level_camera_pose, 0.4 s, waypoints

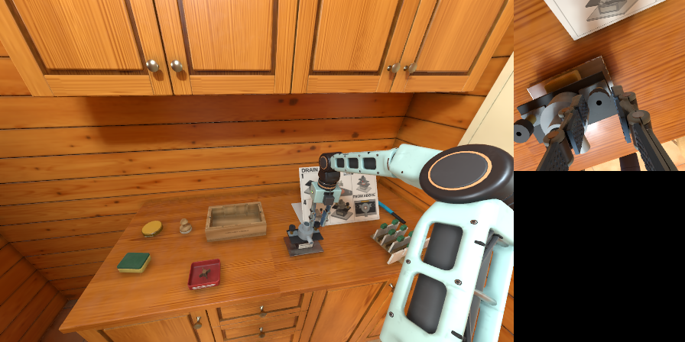R 258 535 534, 0 100 1, 100 0 2, 33. Base. Camera 662, 0 48 88, 100 0 0
R564634384500600501600500502033 B500500500

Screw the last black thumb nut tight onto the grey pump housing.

R564634384500600501563499578033
